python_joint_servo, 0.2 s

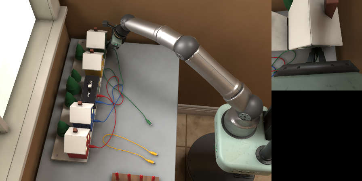R joints 22 52 -21 65 44 46 -57, 701 -356 57, 48 -1 -88, -1 -100 0, 11. Torso joints 415. Camera 463 724 1441, 5 -51 -86, -100 -9 0
arm.servo_j([0.383, 0.911, -0.358, 1.140, 0.767, 0.809, -0.998])
arm.gripper.move(0.011)
torso.move(0.415)

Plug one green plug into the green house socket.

arm.servo_j([0.386, 0.898, -0.353, 1.160, 0.772, 0.799, -1.012])
arm.gripper.move(0.000)
